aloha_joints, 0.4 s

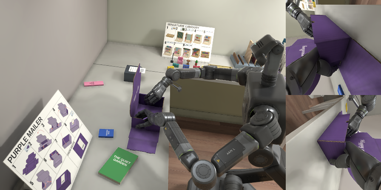R joints 72 37 -64 91 79 -45 -70, 624 -78 808, 66 10 -74, -15 99 0, 7, tips 16 43 125, 21 63 124, 4 66 124, -12 64 122, -27 66 109. L joints 61 44 -56 104 49 -46 -46, 615 152 806, 74 14 -66, -14 99 6, 0, tips 15 -36 124, 21 -48 125, 4 -48 123, -13 -48 121, -28 -49 109. Torso joints 179. Base. Camera 367 1104 1658, 20 -81 -56, -95 -30 9
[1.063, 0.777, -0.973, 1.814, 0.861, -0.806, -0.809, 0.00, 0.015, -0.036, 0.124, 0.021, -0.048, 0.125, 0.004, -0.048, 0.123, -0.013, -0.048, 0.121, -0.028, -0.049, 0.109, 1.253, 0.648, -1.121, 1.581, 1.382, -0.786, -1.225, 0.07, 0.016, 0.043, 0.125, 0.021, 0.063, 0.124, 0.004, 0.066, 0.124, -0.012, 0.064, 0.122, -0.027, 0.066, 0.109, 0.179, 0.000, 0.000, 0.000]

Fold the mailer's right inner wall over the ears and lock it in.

[1.063, 0.777, -0.975, 1.816, 0.865, -0.810, -0.807, 0.00, 0.019, -0.058, 0.114, 0.019, -0.029, 0.114, 0.005, -0.043, 0.121, -0.012, -0.045, 0.120, -0.028, -0.049, 0.109, 1.256, 0.652, -1.118, 1.589, 1.392, -0.791, -1.242, 0.00, 0.016, 0.054, 0.120, 0.021, 0.063, 0.124, 0.004, 0.066, 0.124, -0.012, 0.062, 0.121, -0.027, 0.066, 0.109, 0.178, 0.000, 0.000, 0.000]
